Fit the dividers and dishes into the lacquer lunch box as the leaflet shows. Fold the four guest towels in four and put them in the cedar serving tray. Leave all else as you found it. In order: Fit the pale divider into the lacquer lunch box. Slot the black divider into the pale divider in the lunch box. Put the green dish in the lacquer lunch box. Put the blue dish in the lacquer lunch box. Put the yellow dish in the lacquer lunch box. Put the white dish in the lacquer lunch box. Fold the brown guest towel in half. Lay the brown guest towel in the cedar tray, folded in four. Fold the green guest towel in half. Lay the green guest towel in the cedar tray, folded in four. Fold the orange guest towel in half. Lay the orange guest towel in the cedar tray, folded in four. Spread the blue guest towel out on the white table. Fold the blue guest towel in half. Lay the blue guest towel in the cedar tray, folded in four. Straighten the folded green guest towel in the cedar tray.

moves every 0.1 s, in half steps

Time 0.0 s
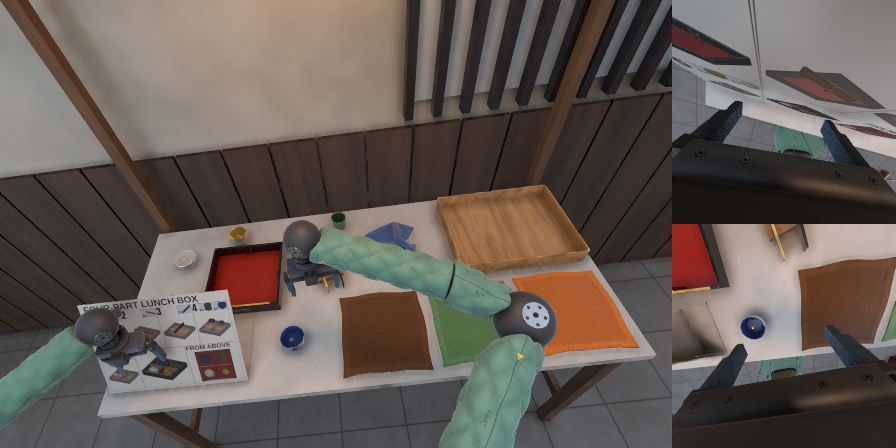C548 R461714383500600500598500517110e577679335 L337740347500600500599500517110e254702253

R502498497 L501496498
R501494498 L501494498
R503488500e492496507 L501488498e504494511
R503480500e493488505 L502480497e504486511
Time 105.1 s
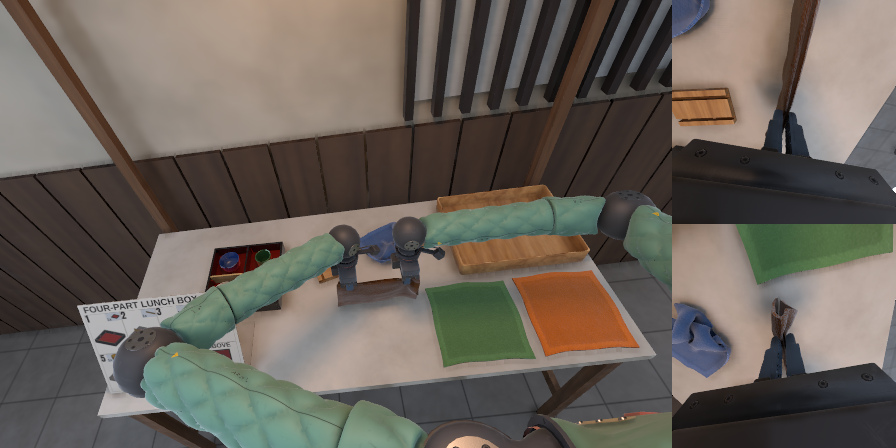C548 R526738402500600499507499400008e653672395 L484738399500600500507500400006e402650309

hold
R504498498
hold
hold
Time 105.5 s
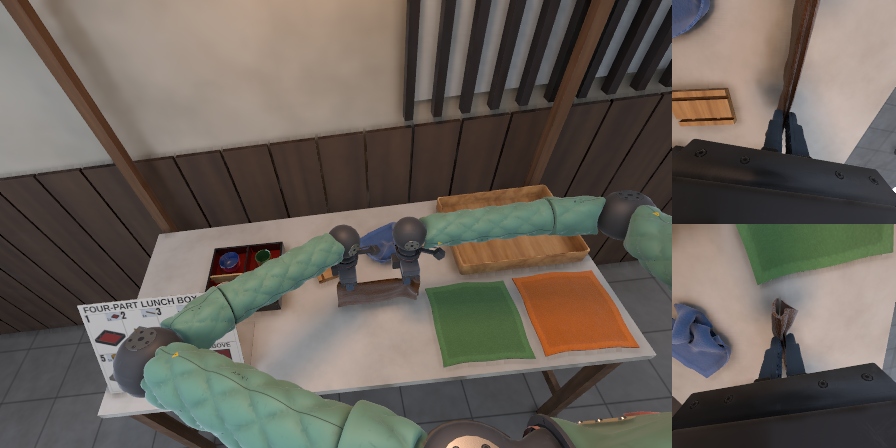C548 R527738402500600499507499400008e653672395 L484738399500600500507500400006e402650309

hold
hold
L501498496
R503500492503500500500 L502500491502498501500
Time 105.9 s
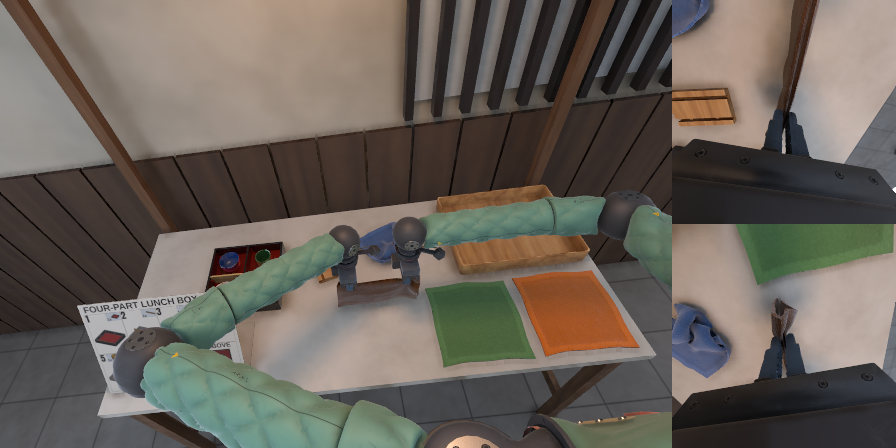C548 R527738402500600500507500400008e653672395 L484738399500600500507500400006e402650309

R504504485506500499500 L503504487504498501500
R505510478507498501500 L502510481507500501500
R504514472509498502500 L503514474509500502500
R504516472510500500500 L502516471509500502500
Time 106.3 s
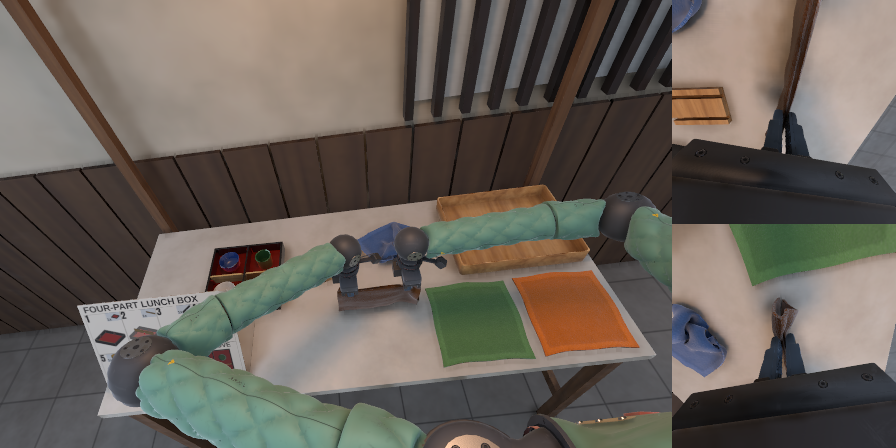C548 R527741398499600505507505400008e653673395 L484741395500600505507505400006e400651305

R504516472510500500500 L504516472510498500500
R504516472510500500500 L503516474512498501500
R505516471510500500500 L503516474510500503500e494504485
R504518472510500500500 L504516472510500503500e496500489
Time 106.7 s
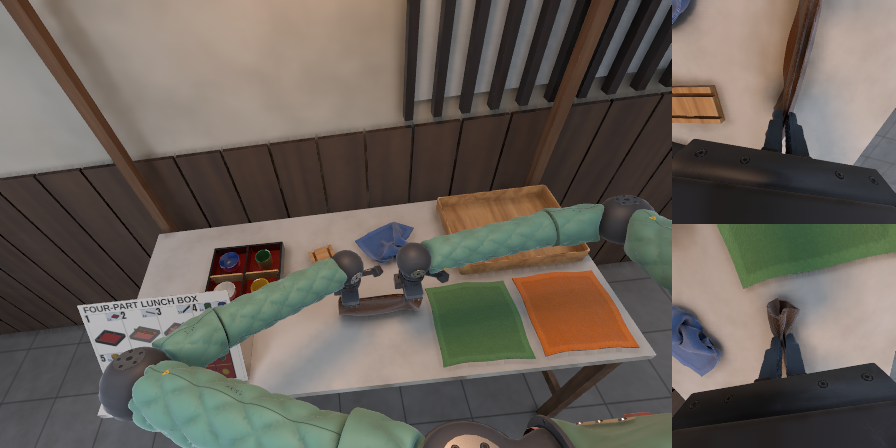C548 R527745392499599512507512401007e653674394 L484745389499599512507512401006e399651300

R504518472512500501500 L504516472512500501500
R504518472512500501500 L503516474513500500500
R504516472513500500500 L503518474513500500500
R504516472513500500500 L504518472513500503500
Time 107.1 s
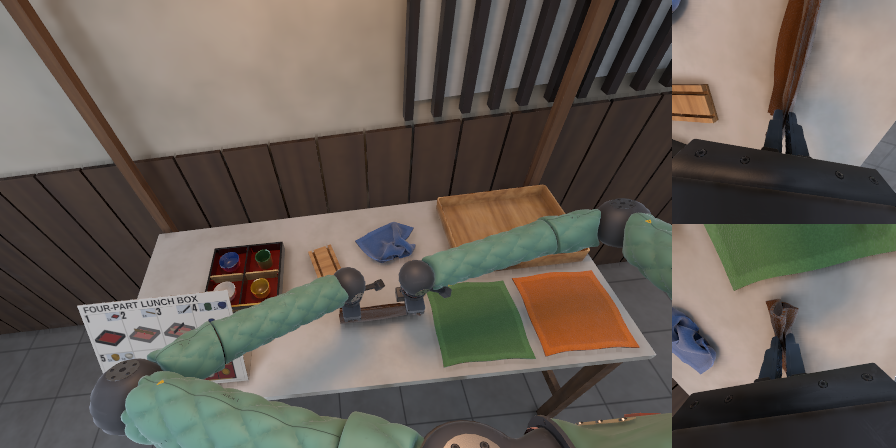C548 R527750387499598521507521402007e652677393 L485750384499598520507520402006e397651295

R505518474513500500500 L503516474513500503500
R505518474513500500500 L504516472514498501500
R504516475514500501500 L504516475514498501500
R503516474514500501500 L504518475514500501500
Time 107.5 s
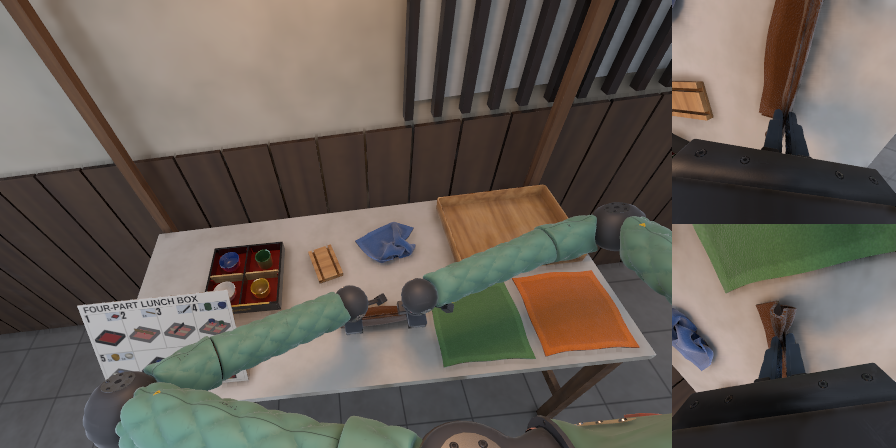C548 R528754382498595530507530405007e650679393 L485754379497595530507530405006e396653290

R504516472513500500500 L503518474514500501500
R505518474512500501500 L502516471512500501500
R505518474513500503500 L504516472512500501500
R505518474514500501500 L504518475514500501500
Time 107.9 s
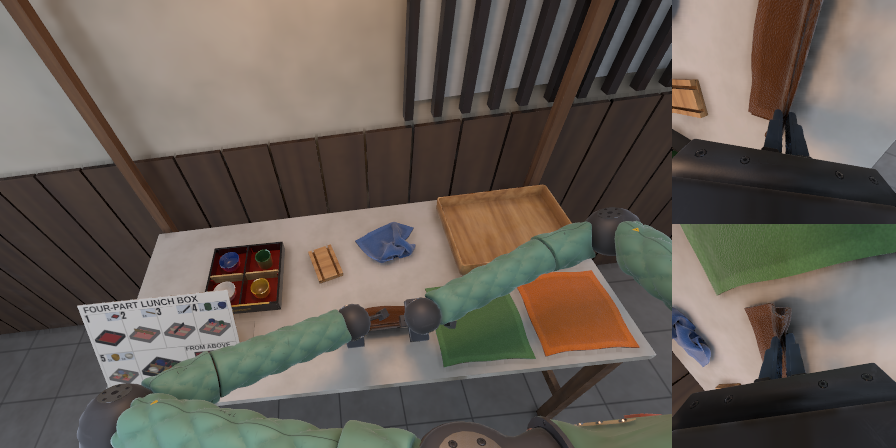C548 R528758376497592539506539408007e648682392 L486758373497593538507538408006e395654286

R504516475513500500500 L504516475516500502500
R504516475513500500500 L503516474514500501500
R504516472514500501500 L503516474514500501500
R504516472514500501500 L503516474514500501500
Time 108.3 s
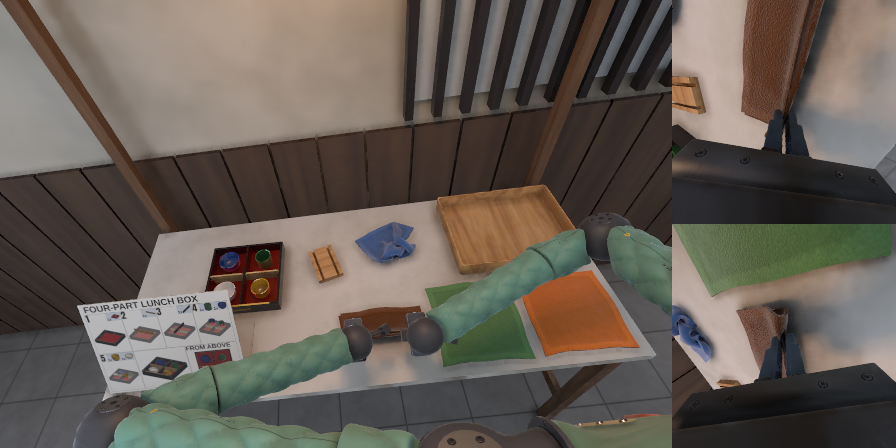C548 R528762371497588548506548412007e645685390 L486762368497588547507547412006e395656282

R505516474513500500500 L504516472514500501500
R505512481510500500500 L503512480512500501500
R503508487507500501500 L503506487
L502502494504500501500
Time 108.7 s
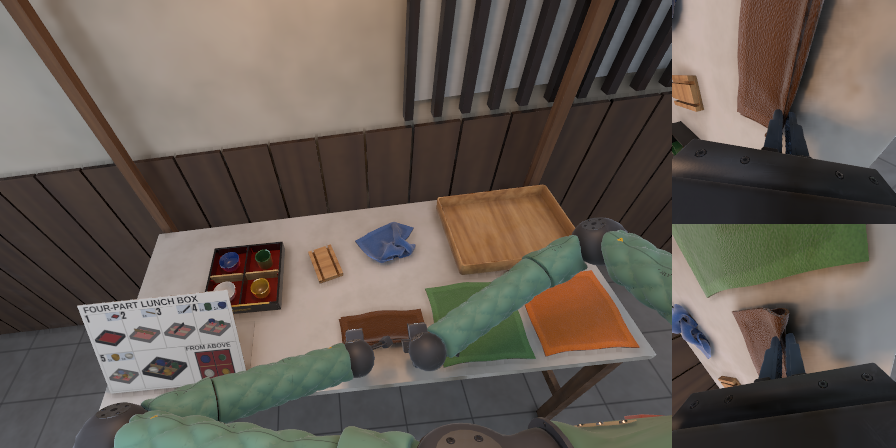C548 R529765367496585553506553415007e642687389 L486765365496585552507552415006e394657279

R502498497
hold
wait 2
R503498500502500501517 L501496498502500501518
hold
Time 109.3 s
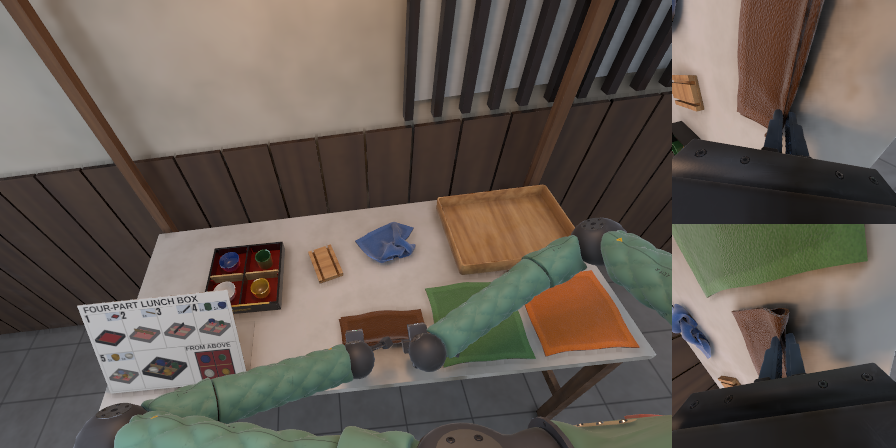C548 R529765368496585553506553416007e642687389 L486765365496585553507553415006e394657279

hold
R502496497
hold
hold
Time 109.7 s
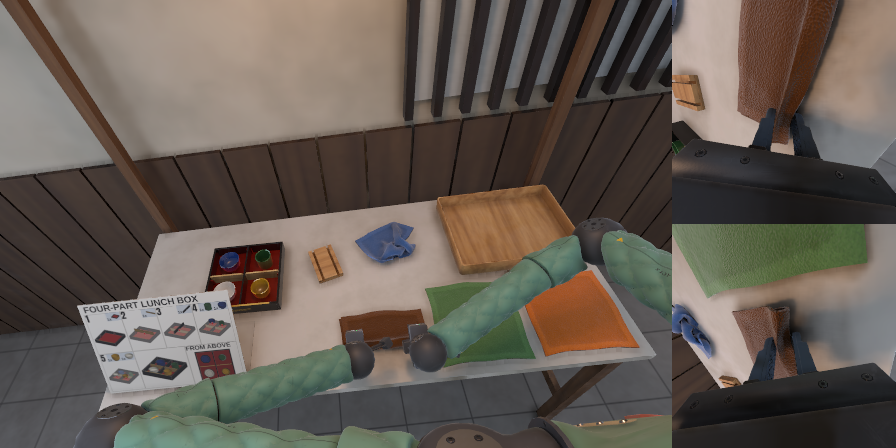C548 R529765367496584553506554416024e642687389 L486765365496585553506553416024e394657279

hold
hold
R501496483 L504496482
R503494467498500499500 L504492465497502500500
R503480457491496495500 L505478455491502498500
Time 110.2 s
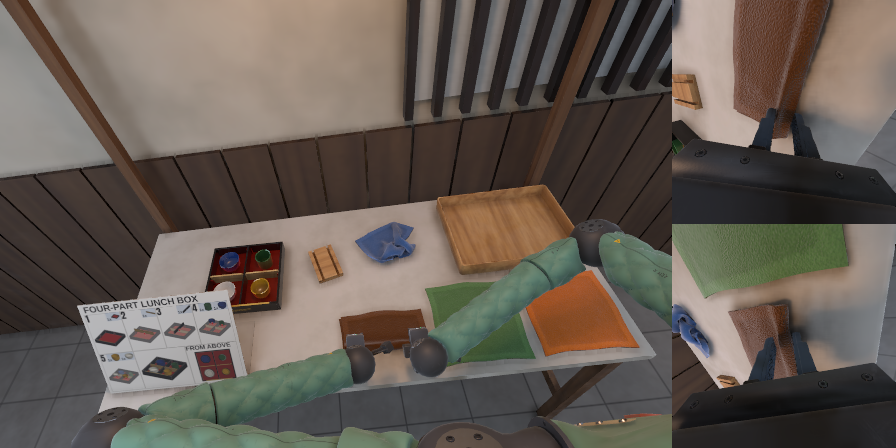C548 R529765363497585552507552415024e641688389 L486764360497585552506552415024e394657277

R503464457485490493505 L503464457486500499505
R503452467479484491500 L502452466480500500500
R503448477476480489507 L499448476476500499507
R497456490477476490500 L493452487476500499500
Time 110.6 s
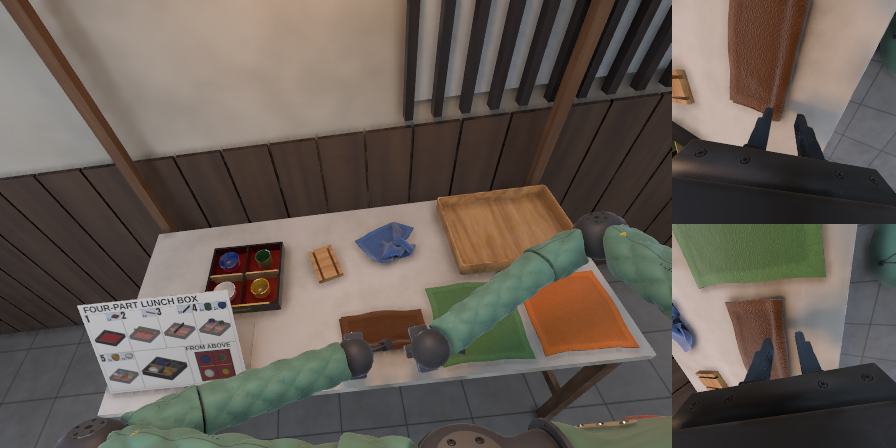C548 R529755357497592538521538410031e641683391 L486755354497592538506539408031e392650272

R491470498483474492500 L489464494481500498500
R488482506489470491500 L483474499486500499500
R484488510491468493505 L482482501490500500505
R483492512492468494500 L482484504492500501500
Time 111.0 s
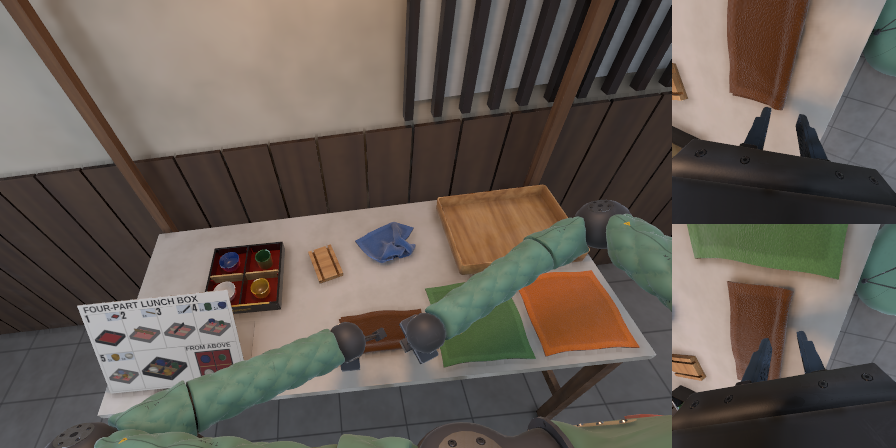C548 R526752359495596529543528414036e641676393 L482750354498596529506529405036e392646269

R484496513494466495500 L481484505492500501500
R483496515494466495500 L479484507491500498500
R483494515492466494505 L479484507491500498505
R484494513492466494500 L481484505492500501500
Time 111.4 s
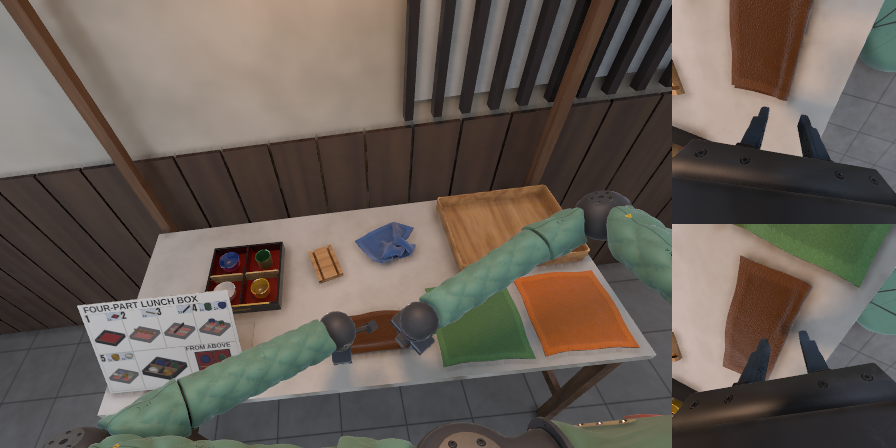C548 R522751362493597523564522427041e640670395 L477747356499597523507523403041e391644267

R484494513495466493500 L482484504492500501500
R483496515495468493500 L481484505493500499500
R482496514494468495505 L481486505493500499505
R483494515492466494500 L479484504490500500500
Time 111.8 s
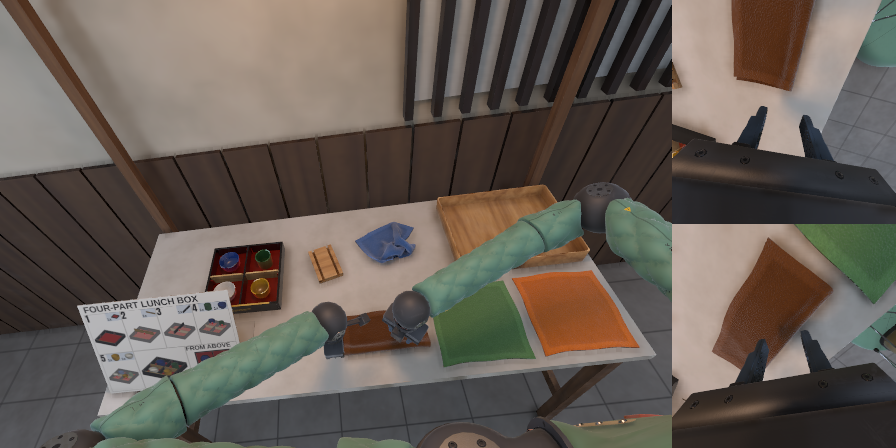C548 R518751366493598517582515444046e637665397 L473745357499599517507517402046e391642266

R486494512492466494500 L481484505490500500500
R484494513494466495500 L481484505493500499500
R484496513494466495504 L481484505493500499504
R486494514494466495500 L481484505492500501500
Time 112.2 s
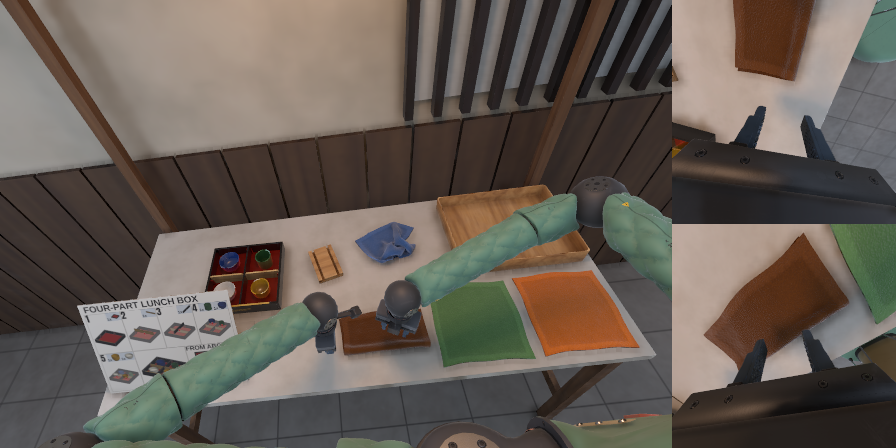C548 R514751369494599510594509466050e634661397 L468742359500599510507511401050e391641265

R484494513494466495500 L481484505490500500500
R483494515495468493500 L481484505491500498500
R484494513493468492505 L481484505493500499505
R486494514492466494500 L482484504493500499500
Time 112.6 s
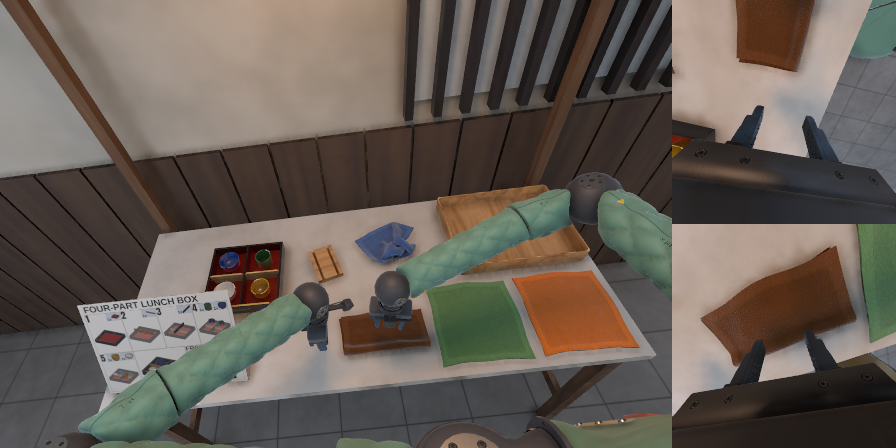C548 R510750372498600504599503490055e630658397 L463739360500600504507504400055e391640264

R486494514494466495500 L482484504492500501500
R490496510495476496500 L486486502494500501500
R493496505497484498500 L490490503496500499500
R499496502498492499500 L497494500497500500500
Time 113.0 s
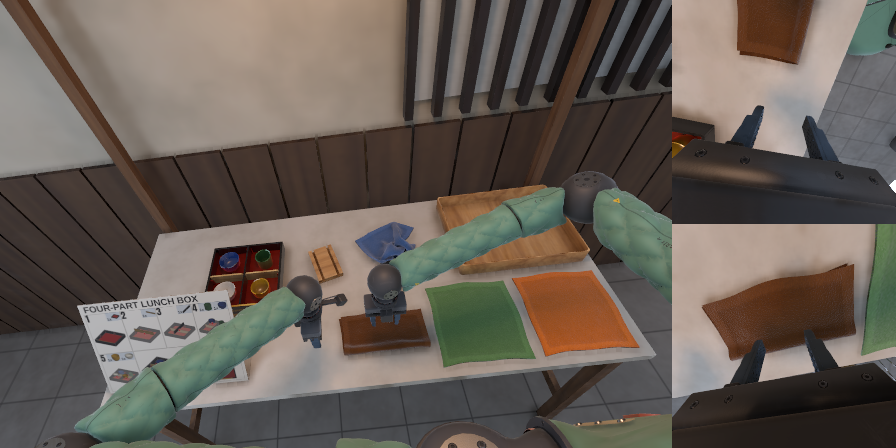C548 R508750375500600500600500506055e627656397 L460737361501600500507500400055e391640264

hold
hold
L501496498
R502500497
R501510498
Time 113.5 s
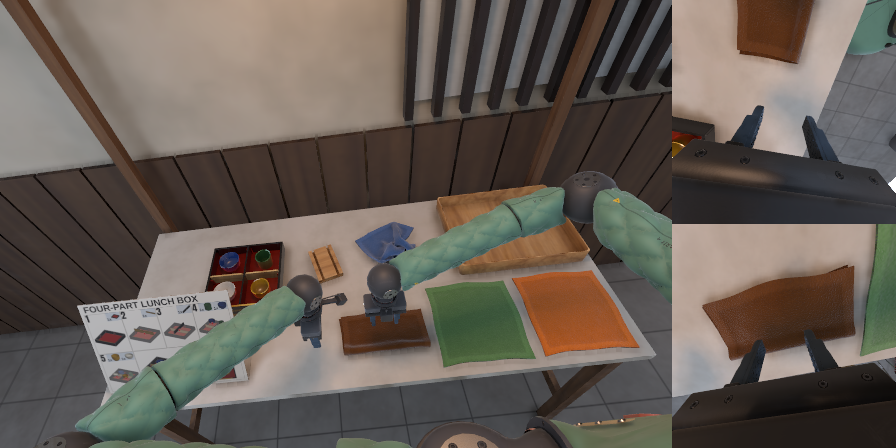C548 R508750375500600500600500507055e627656397 L460737361500600500507500400055e391640264

R501522498
R501536498
R500546500
R497552500
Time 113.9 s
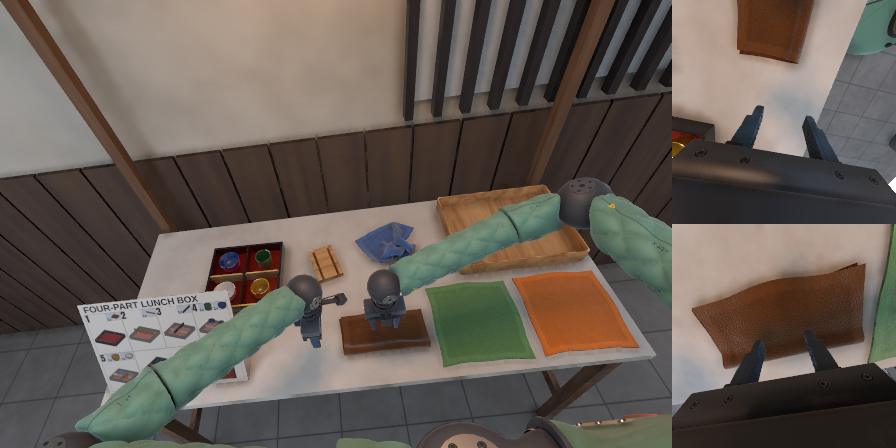C548 R508758375500600500600500507055e626661396 L460737361500600500507500400055e391640264

R498550499
R500540497
R501522498
R501510498
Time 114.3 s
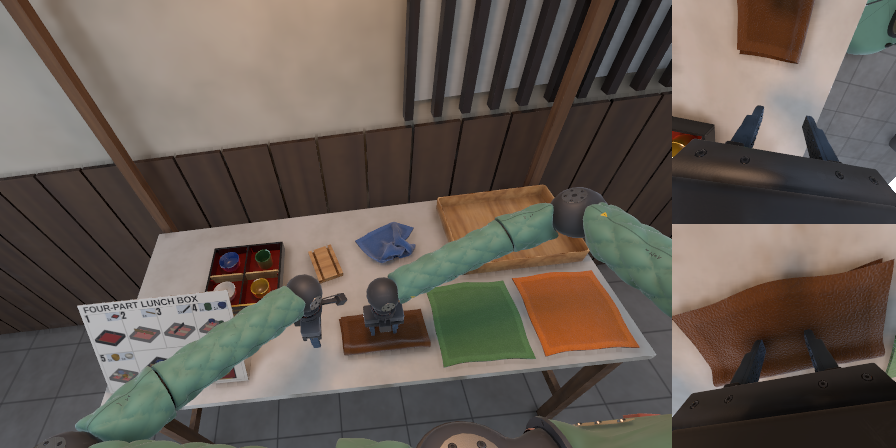C548 R507767375500600500600500506055e624666395 L460737361500600500507500400055e391640264

hold
R503498500
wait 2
R501500498
R501502498
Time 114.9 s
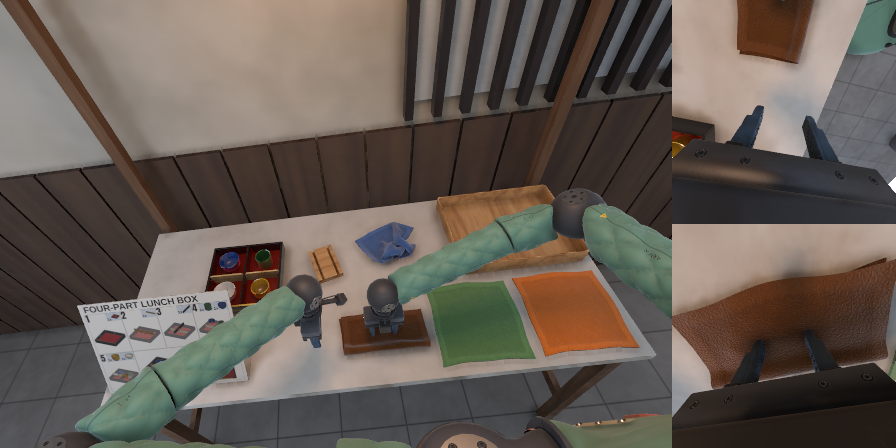C548 R507768375500600500600500507055e624667394 L460737361500600500507500400055e391640264

R504502498
R504502498
hold
R501502498
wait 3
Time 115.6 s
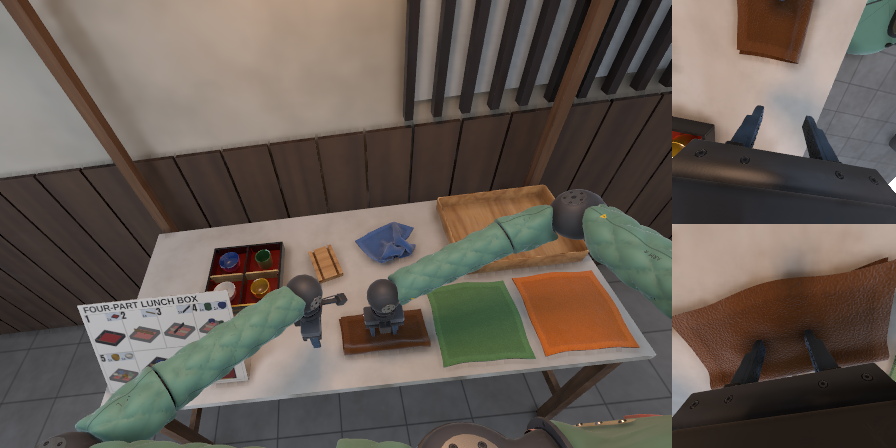C548 R507768375500600500600500507055e624667394 L460737361500600500507500400055e391640265

R503504500500500500493
hold
hold
hold
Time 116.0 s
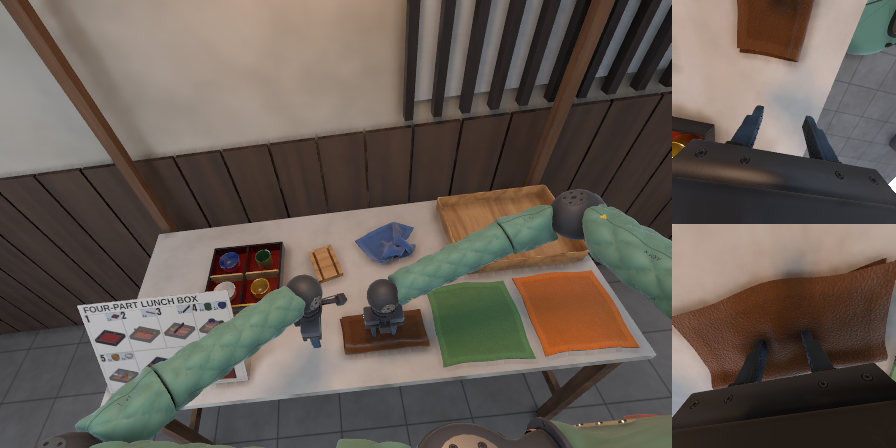C548 R507768375500600500600500507049e624667394 L460737361500600500507500400055e391640265

R504502498500500500495
hold
hold
hold
R501504498501500498494
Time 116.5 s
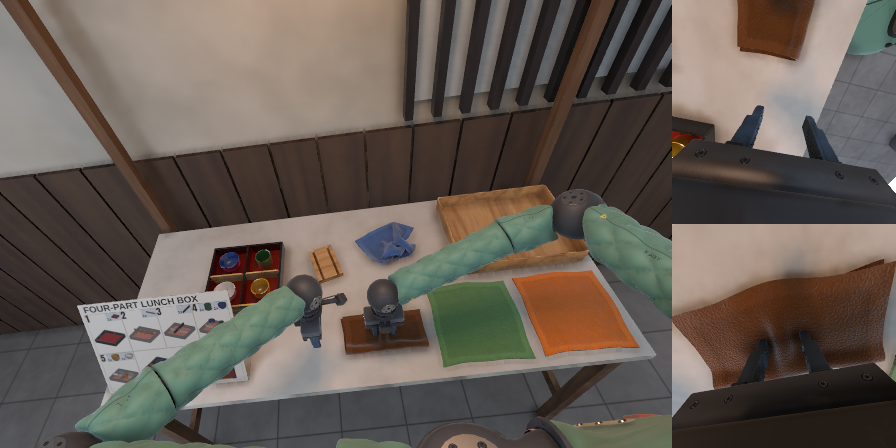C548 R507768375500600500600500507038e624667394 L460737361500600500507500400055e391640265

hold
hold
R504502498
R504502498500500500494
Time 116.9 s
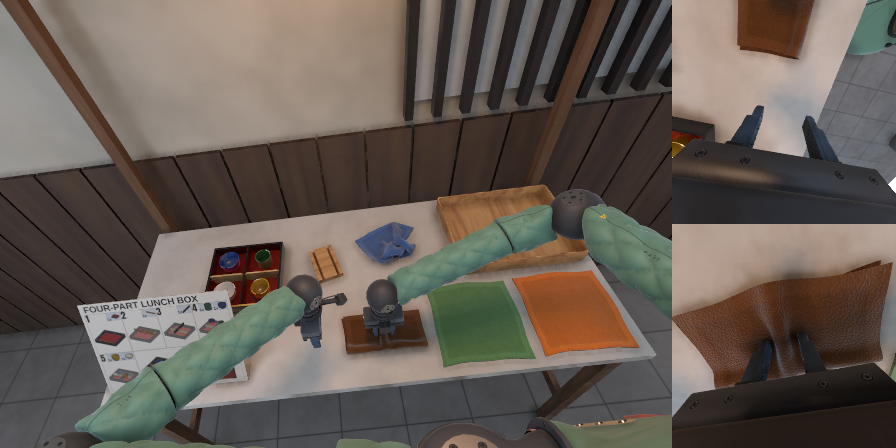C548 R507768375501600500600499507032e624667394 L460737361500600500507500400055e391640265

hold
hold
R501504498
R501504498502500501495
hold
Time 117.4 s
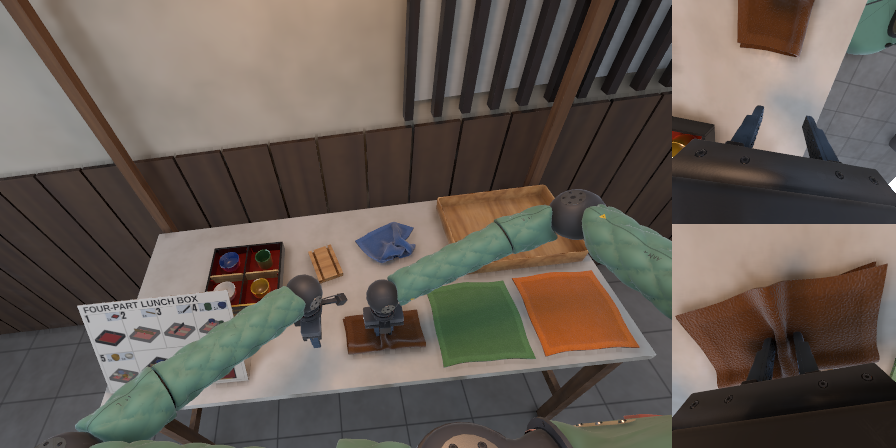C548 R507768375500600501600500507027e624667394 L460737361500600500507500400055e391640265

R504504498500500500500
R504502498
R504502498500500500493
R504504498
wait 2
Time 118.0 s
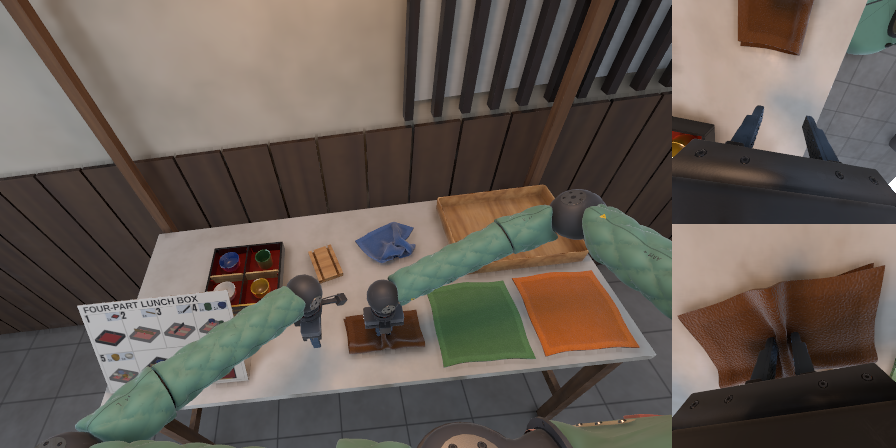C548 R507768375500600501600500507021e624667394 L460737361500600500507500400055e391640265

R504502498500500500494
hold
R503504500
hold
R504504498500500500494
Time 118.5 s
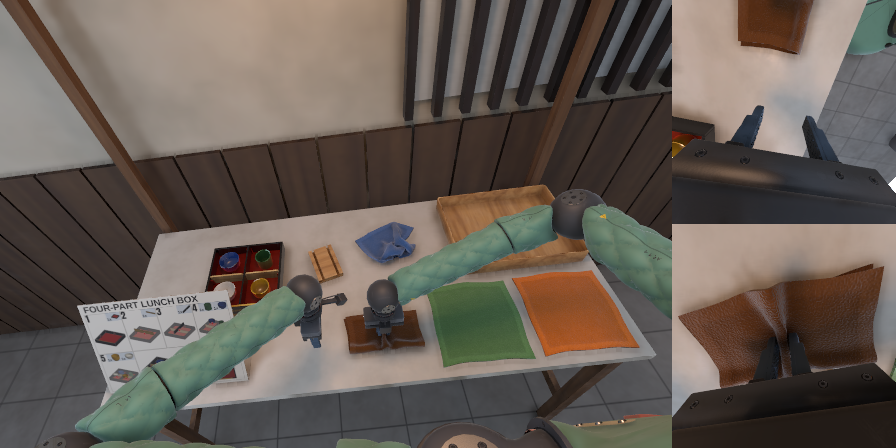C548 R507768375500600501600500507016e624667394 L460737361500600500507500400055e391640265

hold
R504502498
hold
R504504498500500500494
hold
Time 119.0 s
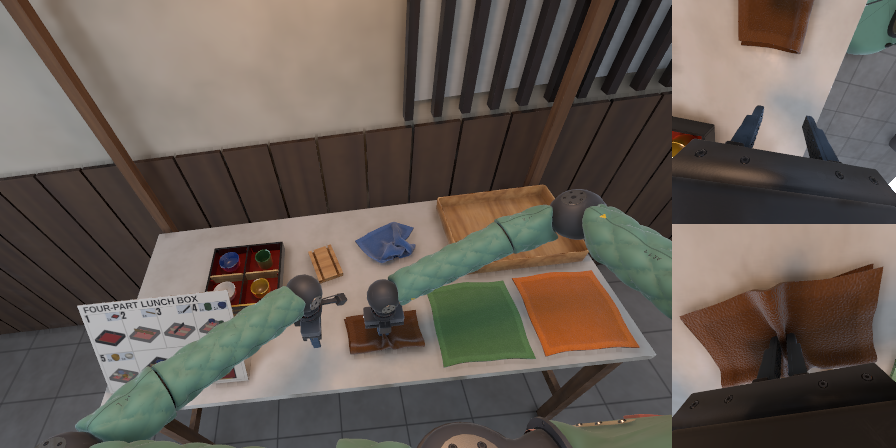C548 R507768375500600501600500507010e624667394 L460737361500600500507500400055e391640265

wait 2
R504502498498500499495
hold
R504504498
hold
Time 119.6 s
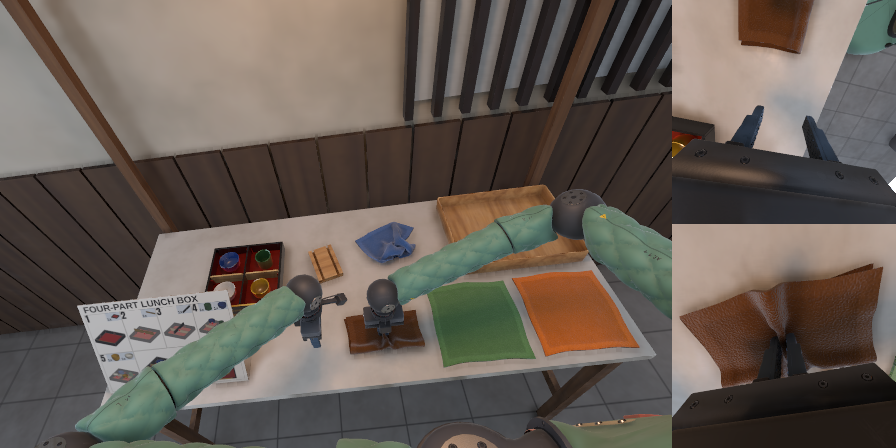C548 R507768375500600500600500507010e624667394 L460737361500600500507500400055e391640265

hold
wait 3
R504490498
R504480498
R504468498
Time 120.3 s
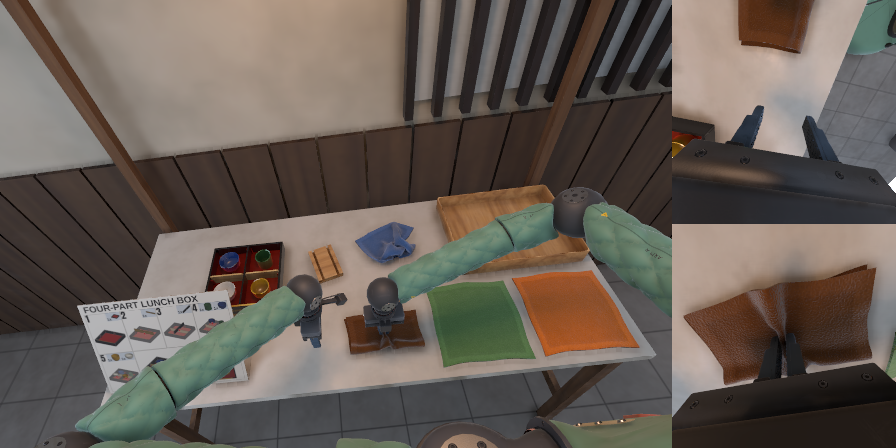C548 R507766375500600500600500507008e624666395 L460737361500600500507500400055e391640265

R502456497
R501448498
R501444498
R501446498
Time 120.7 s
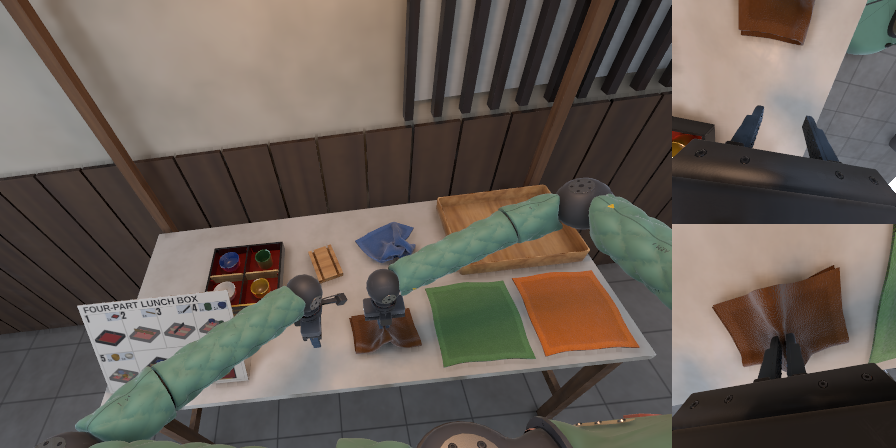C548 R508755375500600500600500507008e626660396 L460737361500600500507500400055e391640264

R503448500
R505448504
R508450506
R511450509
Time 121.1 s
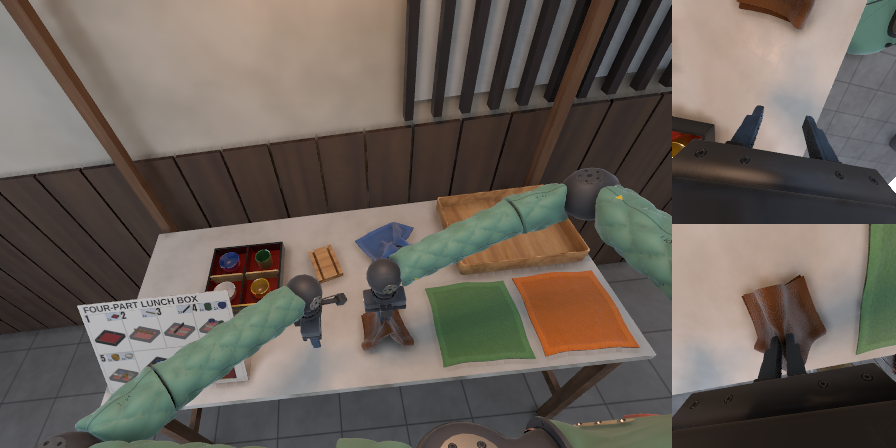C548 R508745376500600500600500507008e628654398 L460737361500600500507500400055e391640264

R512450514
R513452516
R515456517
R515456520
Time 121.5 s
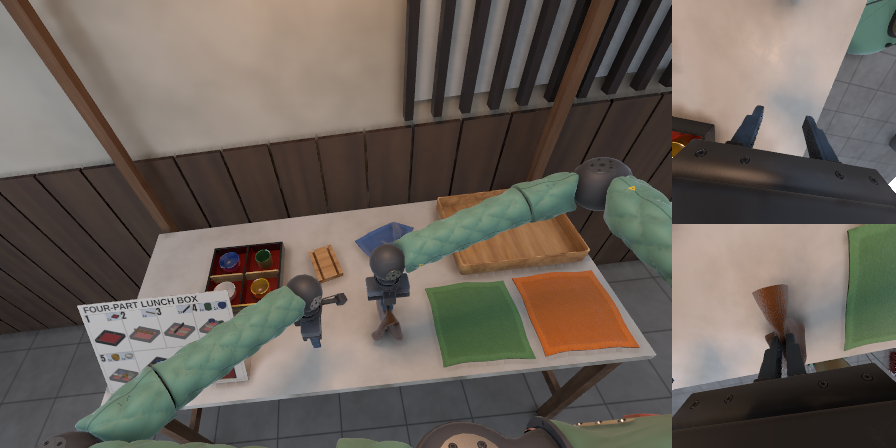C548 R511735380500600500600500507008e631648399 L460737361500600500507500400055e391640264

R515456520
R513466516
R510476510
R505486504
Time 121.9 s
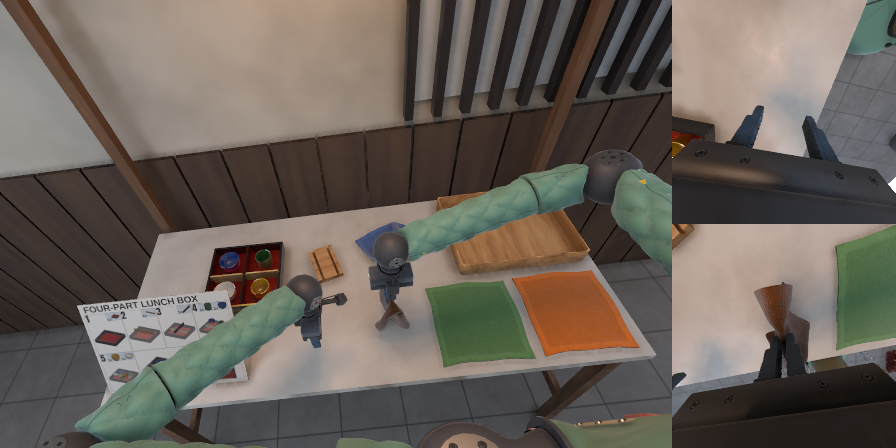C548 R513730384500600500600500507008e635644400 L460737361500600500507500400055e391640264

hold
hold
hold
hold
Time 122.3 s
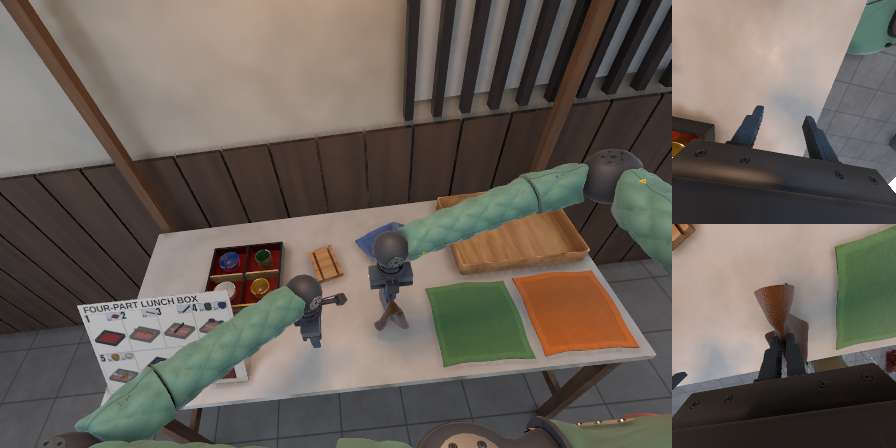C548 R513729384500600500600500507008e635644400 L460737361500600500507500400055e391640264

hold
hold
hold
hold
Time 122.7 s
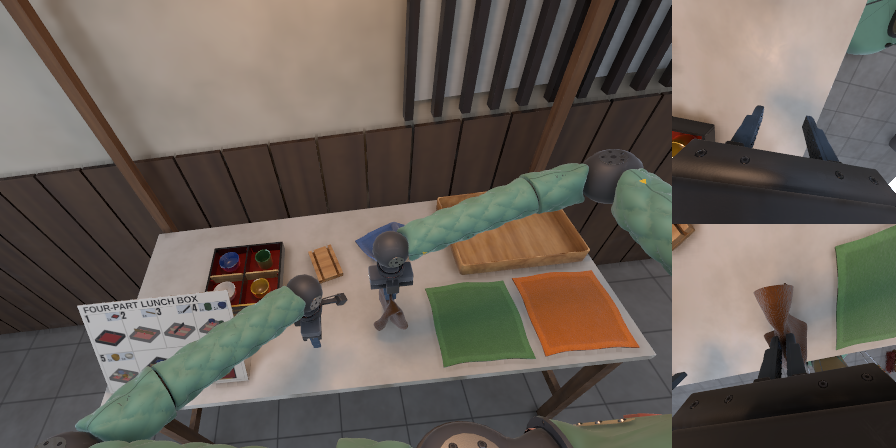C548 R513729384500600500600500507008e635644400 L460737361500600500507500400055e391640264

hold
hold
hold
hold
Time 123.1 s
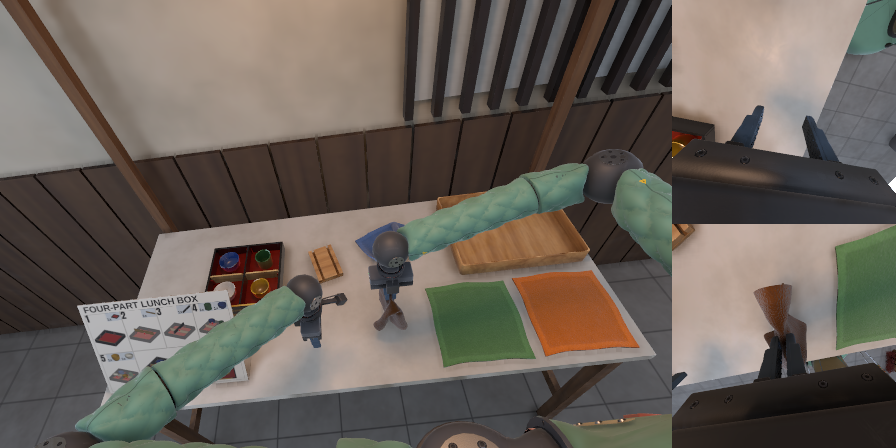C548 R513729384500600500600500507008e635644400 L460737361500600500507500400055e391640264

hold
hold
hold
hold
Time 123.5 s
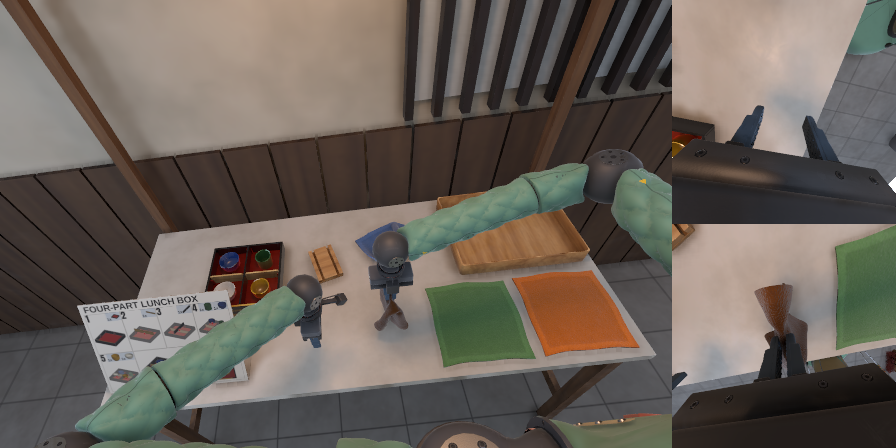C548 R513729384500600500600500507008e635644400 L460737361500600500507500400055e391640264

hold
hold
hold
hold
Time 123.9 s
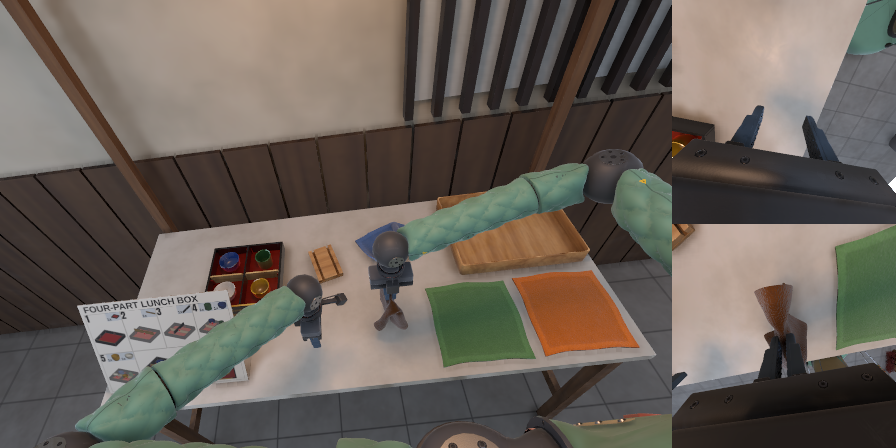C548 R513729384500600500600500507008e635644400 L460737361500600500507500400055e391640264

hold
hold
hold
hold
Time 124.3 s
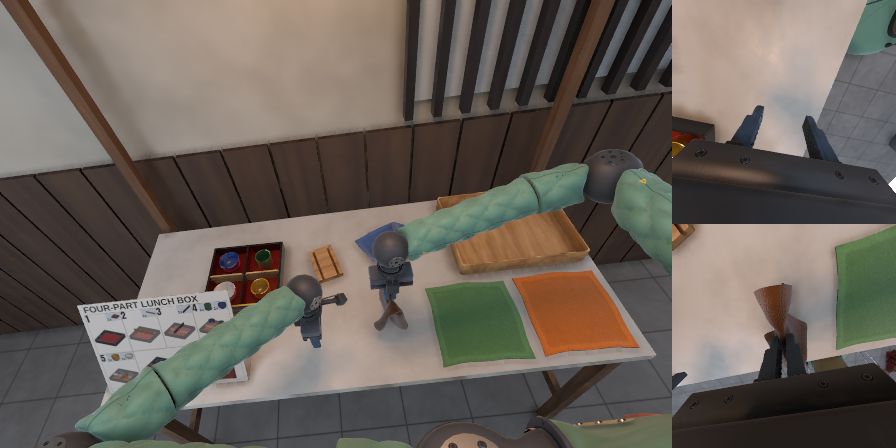C548 R513729384500600500600500507008e635644400 L460737361500600500507500400055e391640264

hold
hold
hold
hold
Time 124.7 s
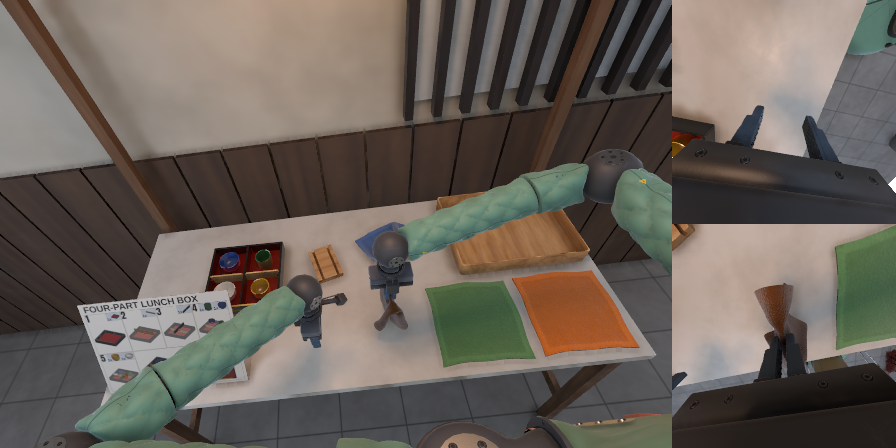C548 R513729384500600500600500507008e635644400 L460737361500600500507500400055e391640264

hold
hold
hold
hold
R504496501
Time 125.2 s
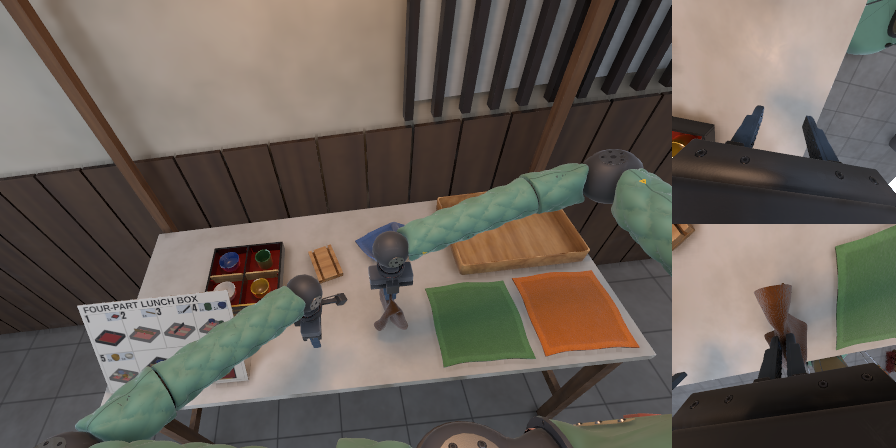C548 R513729384500600500600500507008e635644400 L460737361500600500507500400055e391640264

R513494510502500501500
R521492522
R534490537500500503500
R543488549499500504500
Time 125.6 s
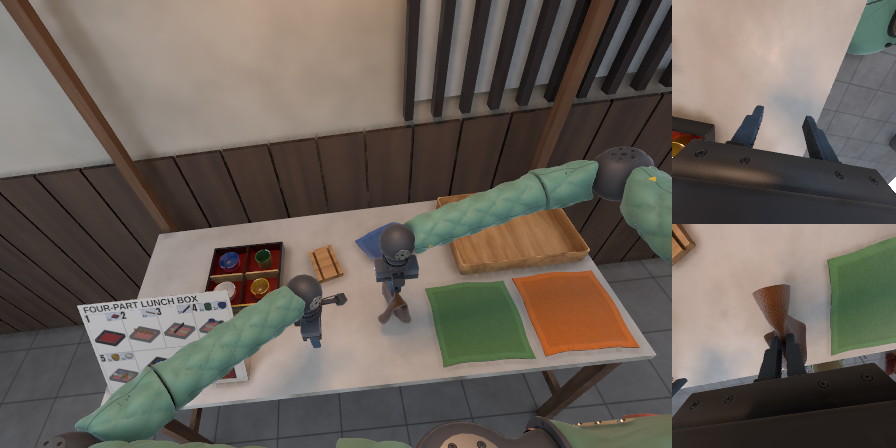C548 R518728390499600500600501507008e640643400 L460737361500600500507500400055e391640264

R548486553499500504500
R546486551499500504500
R546486554501500506500
R546486554
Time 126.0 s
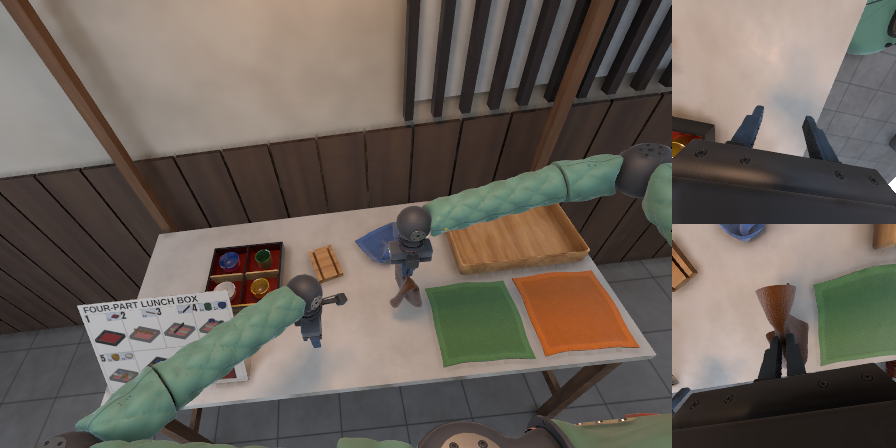C548 R528726402495600500600505507008e652642400 L460737361500600500507500400055e391640264

R546486554500500503500
R545488553499500504500
R545488556501500506500
R544488555501500506500
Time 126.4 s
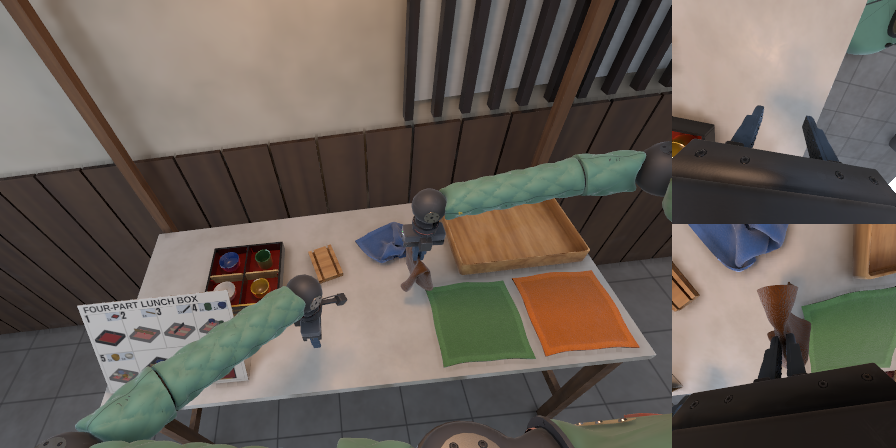C548 R537724414493600500600507507008e663641399 L460737361500600500507500400055e391640264

R544490555501500506500
R545492556
R544494555501500506500
R544494557499500507500
